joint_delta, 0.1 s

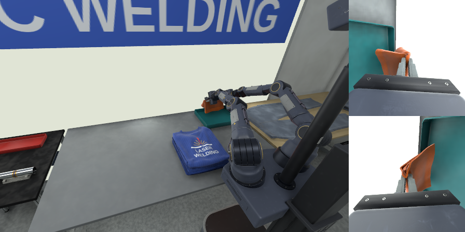R joints 7 68 1 47 28 18 -138, 824 -196 965, 76 29 -59, -61 0 -79, 7. L joints -29 94 -51 21 7 30 -56, 827 -50 965, 79 0 -61, 61 0 79, 7. Torso joints 579. Base. Camera -304 653 1614, 80 -28 -54, -31 -95 3

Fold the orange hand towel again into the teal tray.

R501500503501500497497497 L499500499502499497502498 B500500500
